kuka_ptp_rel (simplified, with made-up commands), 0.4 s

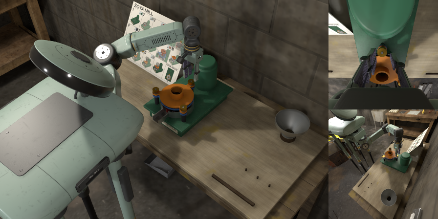R joints -51 109 73 96 68 104 136, 708 -8 212, 0 0 -100, -11 -99 0, 36. Torso joints 590. Base. Camera -312 -705 1285, 53 45 -72, 61 -79 -5

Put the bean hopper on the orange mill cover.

PTP_REL {A1 4.90, A2 4.37, A3 2.80, A4 -2.80, A5 -3.38, A6 -2.33, A7 -25.39}
GRIP(25.1)
